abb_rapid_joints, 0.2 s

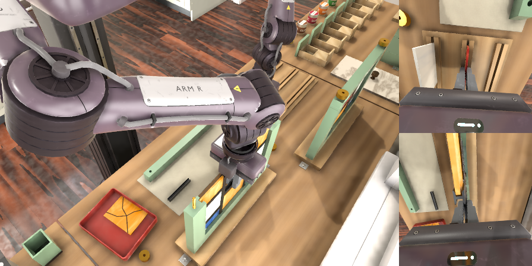R joints 71 10 -104 75 -69 -14 65, 446 -3 155, 0 0 -100, 100 0 0, 8. L joints 59 62 -123 94 -30 -18 28, 296 345 36, 0 -1 -100, -100 -1 0, 3. Torso joints 947. Base. Camera 615 -325 766, -41 48 -77, 76 65 0
T_ROB_R: MoveAbsJ [70.5,9.5,-103.5,74.8,-68.8,-14.3,64.7], vmax, fine, tool0;
T_ROB_R: g_MoveTo 7.6;
T_ROB_L: MoveAbsJ [59.4,61.7,-122.8,94.5,-30.0,-17.7,27.6], vmax, fine, tool0;
T_ROB_L: g_MoveTo 2.7;
Set_torso [946.9];
Set_base [0.0,0.0,0.0];

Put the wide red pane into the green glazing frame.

T_ROB_R: MoveAbsJ [68.9,8.8,-104.4,72.4,-66.7,-14.8,63.0], vmax, fine, tool0;
T_ROB_R: g_MoveTo 0.0;
T_ROB_L: g_MoveTo 0.0;
Set_base [-0.1,0.1,0.0];
